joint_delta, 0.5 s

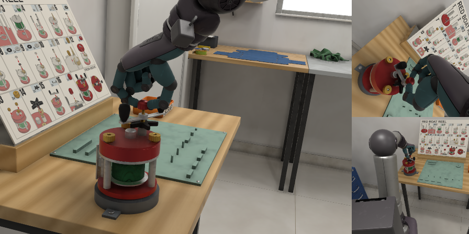R joints 14 15 13 94 -38 44 34, 575 -93 149, -8 -24 -97, 94 -34 0, 5, tips 18 32 106, 18 60 108, 6 45 63, -10 43 56, -22 42 51. Torso joints 520. Base. Camera 588 554 339, -10 -95 -29, -99 8 8

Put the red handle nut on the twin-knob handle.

R497504497508493490509503t500496500i500503500m500500500r499500501l501499501 B500500500
